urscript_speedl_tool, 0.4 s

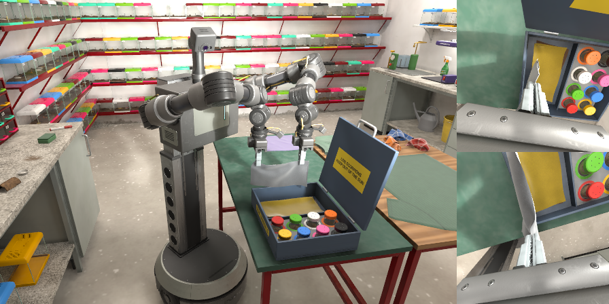R 123 579 1150, 0 100 0, 9 0 -100, 2. L 309 580 1166, -1 100 0, 9 0 -100, 2. Base. Camera 799, 0 42 91, 100 0 0

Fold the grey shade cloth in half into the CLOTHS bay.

speedl(in_tool([0.014, 0.006, 0.000, 0.00, 0.00, -0.02]), a=5) # right
rq_move(255) # right
speedl(in_tool([0.012, 0.000, 0.001, 0.00, 0.00, -0.02]), a=5) # left
rq_move(254) # left
set_base([0.000, 0.000, 0.000])
